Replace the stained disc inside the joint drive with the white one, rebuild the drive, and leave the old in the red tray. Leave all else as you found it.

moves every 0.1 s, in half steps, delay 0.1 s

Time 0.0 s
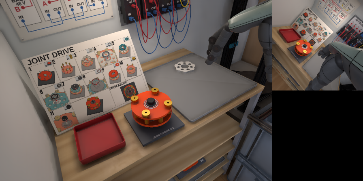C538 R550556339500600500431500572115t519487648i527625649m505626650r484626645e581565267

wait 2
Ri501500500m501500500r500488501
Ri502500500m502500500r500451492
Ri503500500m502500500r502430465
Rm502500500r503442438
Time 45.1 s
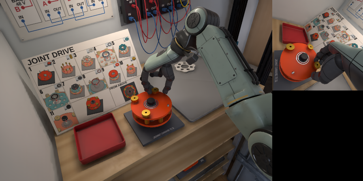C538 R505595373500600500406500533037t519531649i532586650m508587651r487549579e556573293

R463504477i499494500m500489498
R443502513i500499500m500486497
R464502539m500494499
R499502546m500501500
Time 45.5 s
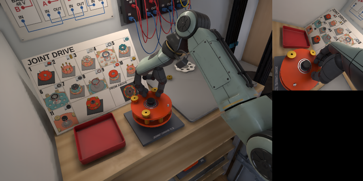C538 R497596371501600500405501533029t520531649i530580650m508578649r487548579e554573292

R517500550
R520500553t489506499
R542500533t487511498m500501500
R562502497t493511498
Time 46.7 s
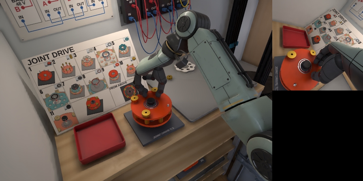C538 R497596371501600500406501533029t520531649i531578649m508580649r487548579e554573291

R515500551m500501501
R519500551t489506498
R542500531t488512498
R562502498t495510498
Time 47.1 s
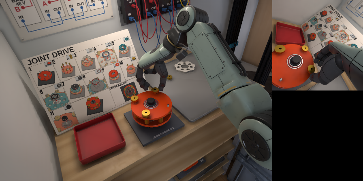C538 R501595381500600499406501533032t519529649i531580650m508580650r487548579e553571299

R539500465t500502500
R501498446t502499500
R482502433i501493499
R479502438t502498500i501485498
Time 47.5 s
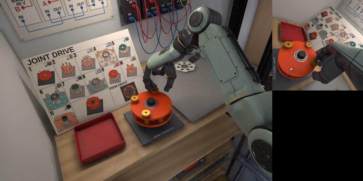C538 R506596375500600501406500534036t518533648i531592651m508583651r487548579e556573294

R457504471i499487498
R444504511i500497500m501488497
R464502539i500502500
R499502548m500499500
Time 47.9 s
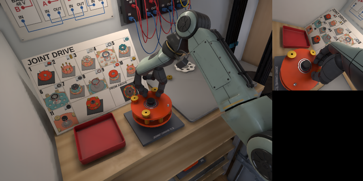C538 R497596371501600500406501533029t520531648i531578650m509580650r487548579e554573291

R515500551i500502500m500501500
R519500551t492510498i499497500m499497499
R540500530t493526494i499491498m499492497r500501497
R562500498t501536490i498485496m499486495r500500496
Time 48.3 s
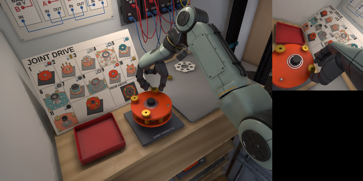C538 R501596381500600499406501533028t521531648i531578649m508578649r487548579e553571299

R539500465t499495502i500505501m500505502r500500501
R502498444t498484505
R480500428i502507501
R469504422i504495499
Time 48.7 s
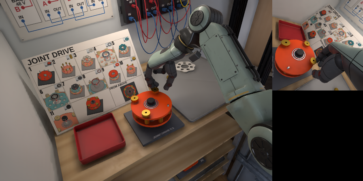C538 R507595376500600500406499535032t520535648i528593651m508579650r487548579e556572294

R451502463i502488499m501497499
R444504509m501489497
R469502542i500498500m501496499
R501502549m500499500
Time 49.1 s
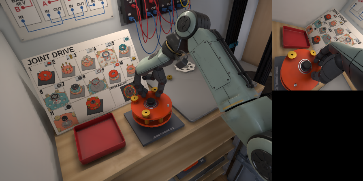C538 R497596371501600500406501533030t520531649i532581650m508580650r487548579e554573291

R513500551m500501500
R519500551t490505499
R540502530t488512498
R561502499t495510498
